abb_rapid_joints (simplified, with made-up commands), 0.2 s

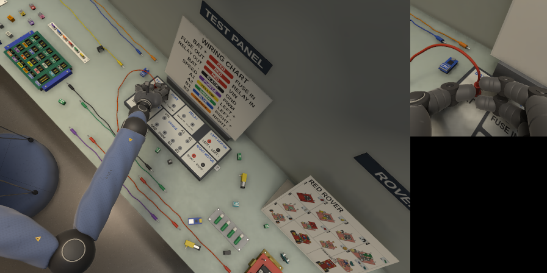R joints 68 55 -89 98 -22 -7 161, 912 -216 53, 57 55 -61, 73 -68 7, 1, tips 0 -16 159, 15 10 159, -15 6 158. Torso joints 722. Base. Camera 619 -747 1277, 28 17 -94, 83 -53 15
MoveAbsJ [67.7,55.3,-88.7,97.9,-22.1,-6.7,160.7], v10, fine, tool0;
g_MoveTo 1.0;
Set_thumb [0.0,-15.7,159.4];
Set_index [15.2,9.7,159.0];
Set_middle [-15.2,5.8,158.3];
Set_torso [721.6];
Set_base [0.0,0.0,0.0];

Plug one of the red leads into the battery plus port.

MoveAbsJ [67.9,55.3,-88.5,98.2,-22.3,-7.0,160.7], v20, fine, tool0;
g_MoveTo 0.0;
Set_thumb [0.0,-9.8,156.1];
Set_index [15.2,5.9,158.6];
Set_middle [-15.2,5.7,158.4];
Set_base [0.0,0.1,0.0];
